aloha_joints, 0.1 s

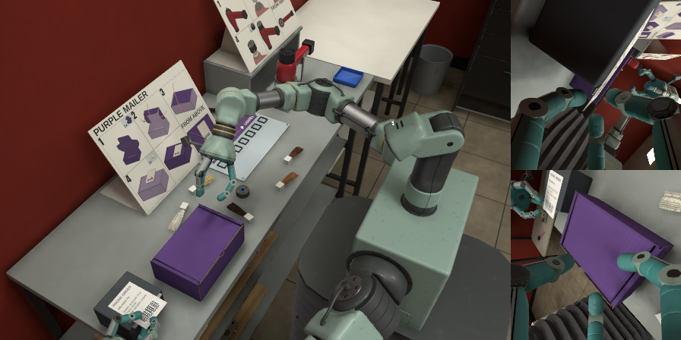R joints 86 28 -76 89 -87 78 -52, 520 24 969, -10 71 -70, -10 -71 -70, 53, tips 0 -35 146, 30 17 146, -30 17 147. L joints 47 71 -54 75 -57 92 -63, 469 365 885, 16 -93 -34, 88 -2 47, 26, tips 0 21 147, 18 -10 147, -18 -10 146. Torso joints 277. Base. Camera 12 672 1849, 35 -62 -70, -87 -49 0
[0.814, 1.245, -0.948, 1.313, -0.996, 1.609, -1.094, 0.18, 0.000, 0.021, 0.147, 0.018, -0.010, 0.147, -0.018, -0.010, 0.146, 1.495, 0.494, -1.329, 1.548, -1.524, 1.362, -0.914, 0.38, 0.000, -0.035, 0.146, 0.030, 0.017, 0.146, -0.030, 0.017, 0.147, 0.277, 0.000, 0.000, 0.000]

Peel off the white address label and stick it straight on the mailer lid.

[0.809, 1.240, -0.942, 1.354, -0.985, 1.557, -1.051, 0.20, 0.000, 0.022, 0.147, 0.019, -0.011, 0.147, -0.020, -0.011, 0.147, 1.495, 0.494, -1.329, 1.548, -1.523, 1.362, -0.914, 0.38, 0.000, -0.035, 0.146, 0.030, 0.017, 0.146, -0.030, 0.017, 0.146, 0.277, 0.000, 0.000, 0.000]
